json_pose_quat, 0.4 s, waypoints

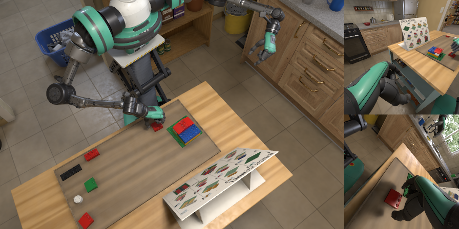R 375 -189 942, 16 -10 -98, 20 98 -6, 47, tips 15 5 124, 15 89 126, 6 44 74, -10 40 66, -21 39 60. L 477 373 1060, -28 -51 -82, -87 49 0, 38, tips 15 -10 124, 15 -84 125, 6 -43 74, -10 -40 66, -21 -39 59. Base. Camera 892 -485 2014, -40 31 -86, 66 75 -4
{"right": {"position": [0.375, -0.189, 0.942], "rotation": [0.087, 0.095, 0.991, -0.040], "gripper": 0.047, "thumb": [0.015, 0.005, 0.124], "index": [0.015, 0.089, 0.126], "middle": [0.006, 0.044, 0.074], "ring": [-0.010, 0.040, 0.066], "little": [-0.021, 0.039, 0.060]}, "left": {"position": [0.477, 0.373, 1.060], "rotation": [0.261, 0.483, -0.822, 0.155], "gripper": 0.038, "thumb": [0.015, -0.010, 0.124], "index": [0.015, -0.084, 0.125], "middle": [0.006, -0.043, 0.074], "ring": [-0.010, -0.040, 0.066], "little": [-0.021, -0.039, 0.059]}, "base": [0.000, 0.000, 0.000]}

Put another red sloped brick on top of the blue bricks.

{"right": {"position": [0.376, -0.189, 0.918], "rotation": [0.088, 0.096, 0.991, -0.036], "gripper": 0.037, "thumb": [0.015, 0.012, 0.124], "index": [0.015, 0.082, 0.126]}, "left": {"position": [0.477, 0.372, 1.060], "gripper": 0.039, "ring": [-0.010, -0.040, 0.065], "little": [-0.021, -0.040, 0.059]}, "base": [0.000, 0.000, -0.001]}
